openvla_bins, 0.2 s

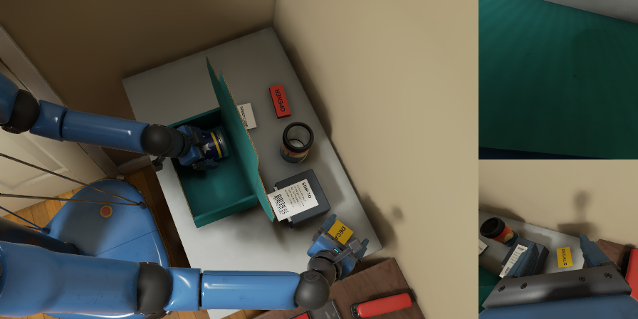R 251 171 1114, 49 -39 78, 78 60 -19, 81. L -91 -27 1334, 47 8 88, -37 -88 29, 91. Base. Camera 1301, 0 -31 -95

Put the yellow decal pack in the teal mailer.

128 128 128 128 128 128 220 128 124 116 128 128 128 246 128 128 128
